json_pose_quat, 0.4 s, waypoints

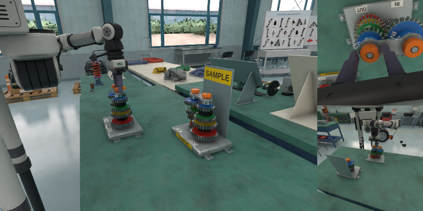R 517 72 202, 0 -1 -100, 17 99 -1, 43. Base. Camera 207 -622 389, 56 75 -35, 79 -61 -3
{"arm": {"position": [0.517, 0.072, 0.202], "rotation": [0.001, 0.084, 0.996, -0.003], "gripper": 0.043}, "base": [0.000, 0.000, 0.000]}

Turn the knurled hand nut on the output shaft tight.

{"arm": {"position": [0.516, 0.072, 0.202], "rotation": [-0.001, -0.400, 0.917, -0.002]}, "base": [-0.001, 0.000, 0.000]}
